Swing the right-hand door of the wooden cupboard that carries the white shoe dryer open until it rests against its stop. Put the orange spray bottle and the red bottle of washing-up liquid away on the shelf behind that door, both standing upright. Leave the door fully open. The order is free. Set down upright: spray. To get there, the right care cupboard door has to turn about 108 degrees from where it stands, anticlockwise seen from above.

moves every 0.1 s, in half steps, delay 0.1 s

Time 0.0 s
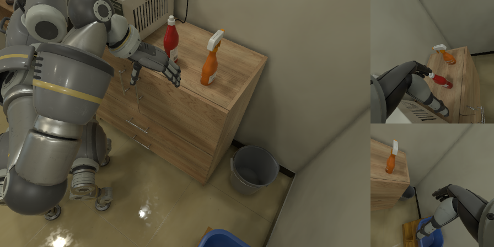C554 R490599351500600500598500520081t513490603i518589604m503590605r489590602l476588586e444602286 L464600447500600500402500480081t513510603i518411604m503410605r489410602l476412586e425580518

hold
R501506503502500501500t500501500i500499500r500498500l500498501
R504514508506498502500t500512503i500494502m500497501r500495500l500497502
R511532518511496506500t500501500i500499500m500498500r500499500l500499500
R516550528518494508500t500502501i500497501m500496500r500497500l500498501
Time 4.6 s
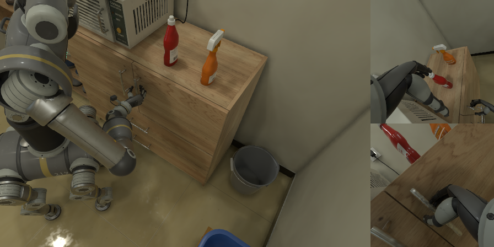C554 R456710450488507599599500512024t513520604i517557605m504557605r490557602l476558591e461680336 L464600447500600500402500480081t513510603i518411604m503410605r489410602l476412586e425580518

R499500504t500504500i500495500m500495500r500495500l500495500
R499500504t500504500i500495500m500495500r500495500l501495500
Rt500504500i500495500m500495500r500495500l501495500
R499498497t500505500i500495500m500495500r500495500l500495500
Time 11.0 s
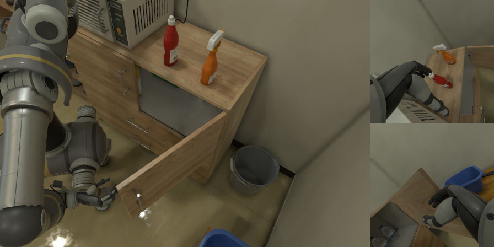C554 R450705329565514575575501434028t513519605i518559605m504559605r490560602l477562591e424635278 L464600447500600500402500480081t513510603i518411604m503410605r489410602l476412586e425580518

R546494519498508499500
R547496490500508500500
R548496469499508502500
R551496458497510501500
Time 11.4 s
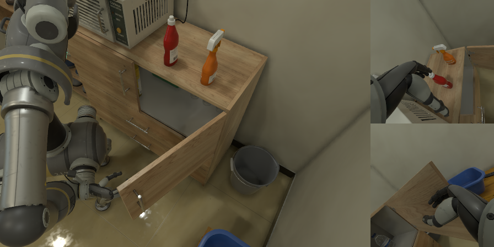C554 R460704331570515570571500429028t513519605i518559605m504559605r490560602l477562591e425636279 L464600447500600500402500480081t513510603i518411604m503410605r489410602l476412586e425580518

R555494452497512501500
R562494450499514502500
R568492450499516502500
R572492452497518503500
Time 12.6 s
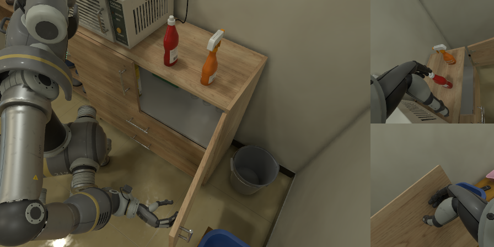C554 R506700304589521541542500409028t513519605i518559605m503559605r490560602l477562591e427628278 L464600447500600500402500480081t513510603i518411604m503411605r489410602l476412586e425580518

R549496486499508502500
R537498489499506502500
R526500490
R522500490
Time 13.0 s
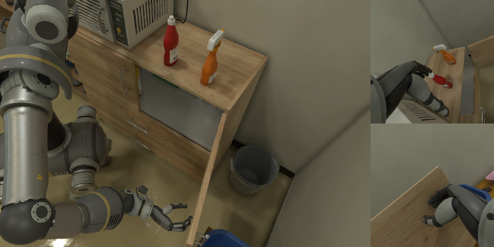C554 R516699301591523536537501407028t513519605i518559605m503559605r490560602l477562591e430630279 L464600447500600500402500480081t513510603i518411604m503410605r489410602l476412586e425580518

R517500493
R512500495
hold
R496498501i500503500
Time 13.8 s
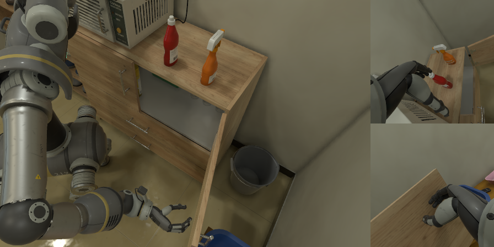C554 R513698301591523536537500407028t513519605i518560605m503559605r490560602l477562591e429629279 L464600447500600500402500480081t513510603i518411604m503410605r489410602l476412586e425580518

R430492509
R434494508
R448494506
R467496506
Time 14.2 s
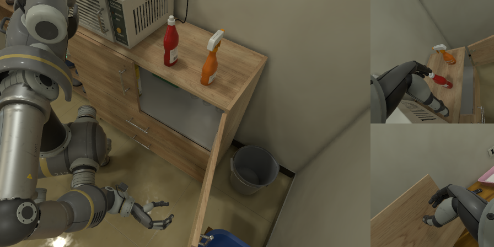C554 R499697302591523536537500407028t513519605i518560605m503559605r490560602l477562591e425624277 L464600447500600500402500480081t513510603i518411604m503410605r489410602l476412586e425580518

R480500502
R493500502
hold
hold
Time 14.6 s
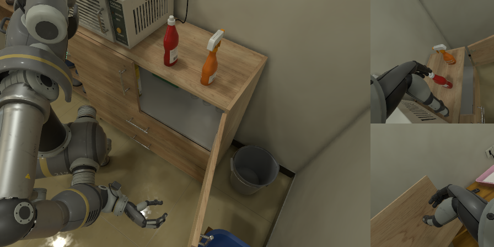C554 R495696303591523536537500407028t513519605i518560605m503559605r490560602l477562591e424623277 L464600447500600500402500480081t513510603i518411604m503410605r489410602l476412586e425580518

R500500500
R501500503t500497500i500502500m500503500r500503500l500502500
R503496511500498500500
R504492528501496498500l500502500
R508486549501494498500t500496500i500503500m500504500r500503500l500504500
R510482568501490498500t500498500m500502500l500502500
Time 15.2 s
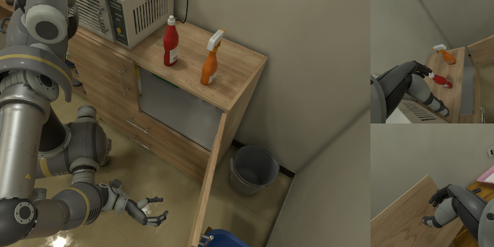C554 R496695306590522537538500408033t512517605i518562605m503562605r490563602l477564592e424623277 L464600447500600500402500480081t513510603i518411604m503410605r489410602l476412586e425580518

R513478584501488498500t500495500i500505500m500505500r500505500l500505500
R515474593503488499500t500498500i500502500m500502500r500502500l500501500
R515474597503488499500t500495500i500504500m500504500r500504500l500504500
R515474597501486498500t500498500i500501500m500501500r500501500l500501500
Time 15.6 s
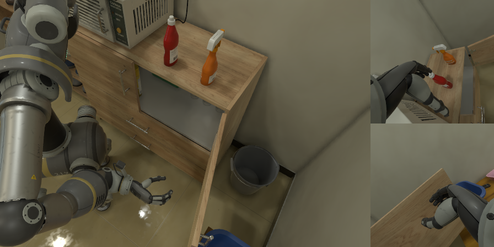C554 R498691324587521544545501411041t512513605i518566605m503566605r490567602l477568592e427627278 L464600447500600500402500480081t513510603i518411604m503410605r489410602l476412586e425580518

R515474597501486496500t500495500i500505500m500504500r500504500l500505500
R513474597503486497500t500498500i500502500m500502500r500502500l500502500
R513474597504486499500t500495500i500505500m500505500r500505500l500504500
R511474598506488502500t500498500i500502500m500502500r500502500l500501500e540544525
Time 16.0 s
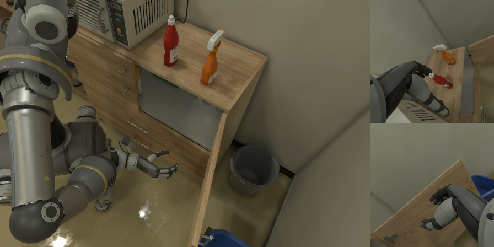C554 R501685345583518553554501416049t512509605i518570605m503570605r490570602l477573592e433636281 L464600447500600500402500480081t513510603i518411604m503410605r489410602l476412586e425580518

R508476599510488503500t500496500i500505500m500505500r500505500l500503500e545546531
R506478599513486504500t500498500i500502500m500502500r500502500l500500501e545544535
R503478597513486504500t500495500i500505500m500505500r500505500l500503499
R503476597513488504500t500498500i500502500m500502500r500502500
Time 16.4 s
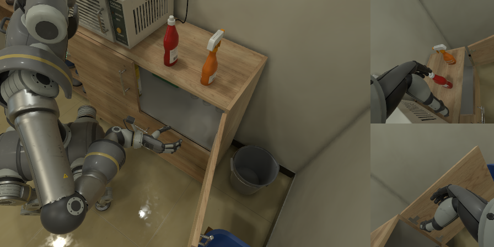C554 R503679370576516563563509423057t512505605i518574605m503574605r490575602l477575592e445649290 L464600447500600500402500480081t513510603i518411604m503410605r489410602l476412586e425580518

R504476600515488507500t500495500i499505500m500505500r500505500l499506498
R504478600515486507500t501493500i499506500m500506500r500506500l499506498e556538560
R503478597515486507500i500505500l499507497e563526564
R501476597511488506500e567514572
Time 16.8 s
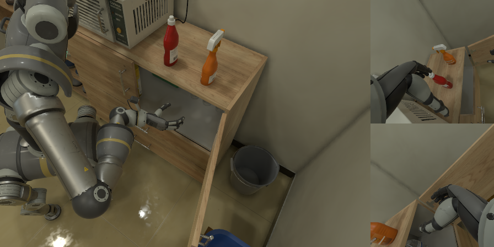C554 R504674389570512571568519429067t512500605i517579605m503579605r489580602l477578591e453656299 L464600447500600500402500480081t513510603i518411604m503410605r489410602l476412586e425580518

R495474595508490502500e571502579
R485470594500490500500e576486585
R474468588492490499500e583466596
R466464586486490498500e584448606
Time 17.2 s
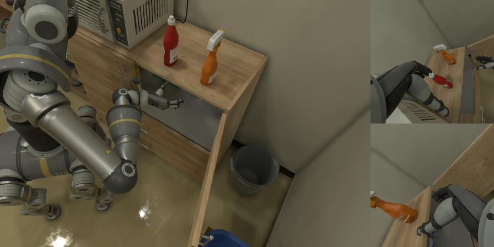C554 R502668410563510577573524436073t513496605i518582605m503582605r489582602l477580590e469657316 L464600447500600500402500480081t513510603i518411604m503411605r489410602l476412586e425580518

R458460585480492496500e577436619
R456458585478492495500e564428629
R454460584477492495500e549426631
R458464579478492495500e530430623
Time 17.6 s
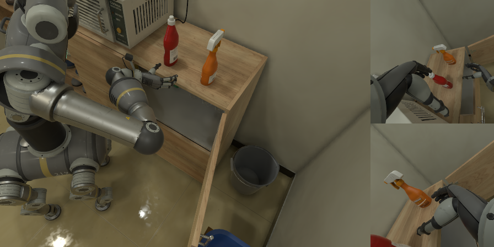C554 R493660429558519579578513439073t513496605i518582605m503582605r489582602l477580590e486644342 L464600447500600500402500480081t513510603i518411604m503410605r489410602l476412586e425580518

R464468568482492496500e518418609
R470472554486494498500e507378603
R480480536490498497500e498392579
R488488524494498498500e494442546
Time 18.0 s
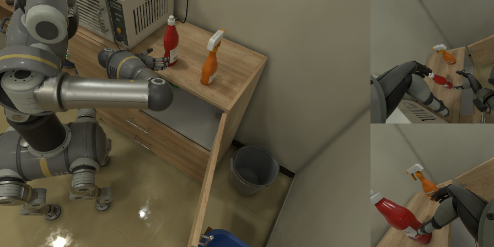C554 R485653444555528579582503442073t513496605i518582605m503582605r489582602l477581589e490623367 L464600447500600500402500480081t513510603i518411604m503410605r489410602l476412586e425580518

R496496511
hold
R500498500
hold
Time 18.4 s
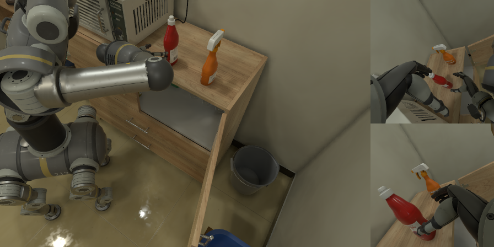C554 R484652447554529579582500443073t513496605i518582605m503582605r489582602l477581589e489616373 L464601447500600500402500480081t513510603i518411604m503410605r489410602l476412586e425580518

hold
hold
hold
R501502498
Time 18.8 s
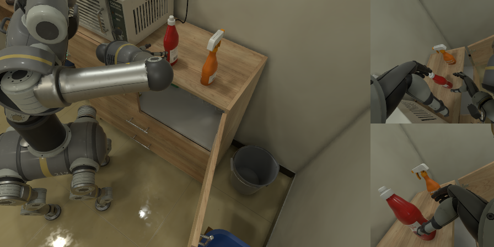C554 R483652447554529579582500443073t513496605i518582605m503582605r489582602l477581589e489616373 L464600447500600500402500480081t513510603i518411604m503410605r489410602l476412586e425580518

hold
hold
hold
R506500508e498492508
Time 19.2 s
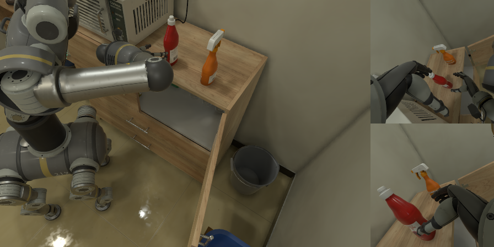C554 R484652447554529579582500443073t513496605i518582605m503582605r489582602l477581589e490616373 L464600447500600500402500480081t513510603i518411604m503410605r489410602l476412586e425580518

R513502519e495482515
R523506534498500499500e491468529
R529508547e486460538
R534510551e487476534
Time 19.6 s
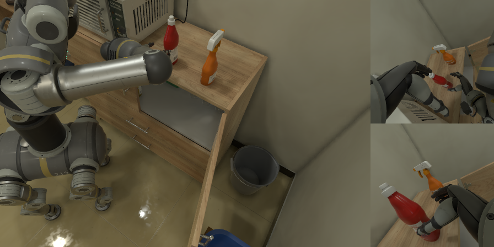C554 R487653452554530578582500443073t513496605i518582605m503582605r489582602l477581589e489612376 L464600447500600500402500480081t513510603i518411604m503410605r489410602l476412586e425580518

R536508551t500501500i500498500m500498500r500498500l500498501e492496527
R534506546t500504500i500494500m500495500r500495500l500495502
R529504541m500495500r500495500
R520502529t499504500i500494500m500495500r500495500l500496501
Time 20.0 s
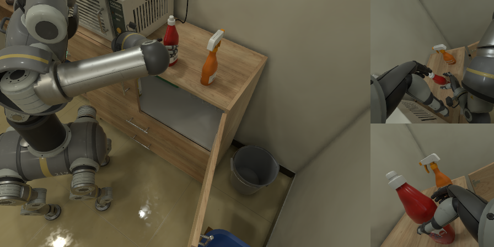C554 R495655463554530578582500443067t513498605i518578605m503579605r490579602l477578591e486610382 L464601447500600500402500480081t513510603i518411604m503411605r489410602l476412586e425580518

R513502519t499504500i500494500m500495500r500495500l500496501e501518504
R506502508i500494500m500495500r500495500l500494500
Rt500503500i500495500m500495500r500495500l500495500
R500498500t500503500i500495500m500495500r500495500l500496500
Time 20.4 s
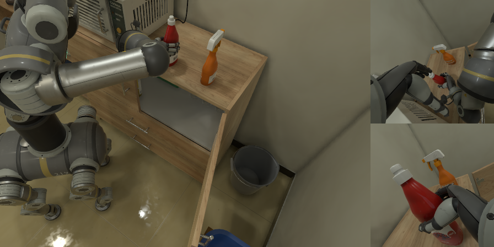C554 R497655467554530578582500443057t512503605i518571605m503573605r490573602l477571592e486612384 L464601447500600500402500480081t513510603i518411604m503410605r489410602l476412586e425580518

Rt500503500i500495500m500495500r500495500l500495500
Rt500503500i500495500m500495500r500495500
Rt500504500i499500500m500495500r500495500l500496500
Ri500501500m500495500r500495500l500496500
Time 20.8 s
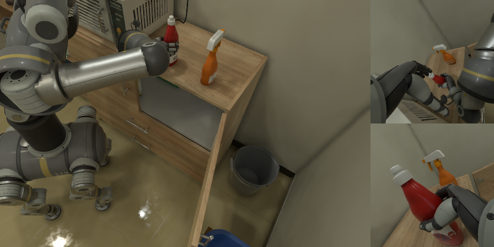C554 R497655467554530578582500443048t512506605i518566605m503567605r490567602l477565592e486612384 L464600447500600500402500480081t513510603i518411604m503410605r489410602l476412586e425580518

Rt500499500i500499500m500501500r500495500l500498500
Rt501513499i500492499m500497499
Rt502527495i500485497m500493498
Rt503537491i499482496m500490498r500495499
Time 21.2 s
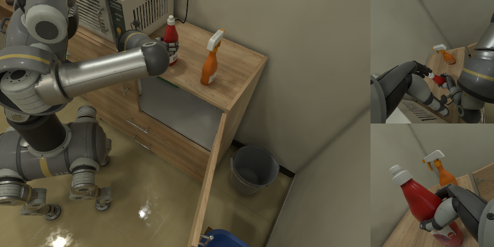C554 R497655467554530579582500443046t513507605i518565605m503566605r490564602l477563592e486612384 L464600447500600500402500480081t513510603i518411604m503410605r489410602l476412586e425580518

Rr500494499
Rt502537490i499479495m500488497l499497500
Rl499496500
Rm501488497
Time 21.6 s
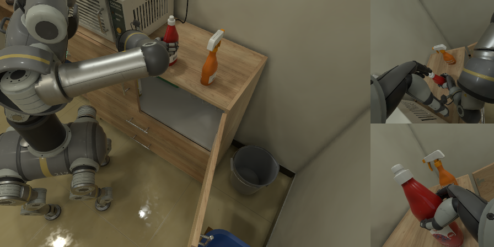C554 R497655467554530579582500443044t513509605i517564605m503565605r489563602l477562592e486612384 L464600447500600500402500480081t513510603i518411604m503410605r489410602l476412586e425580518

Ri500479495r501494499
R500496500
R500488500l501498500
R500474500
R500464500e496468499
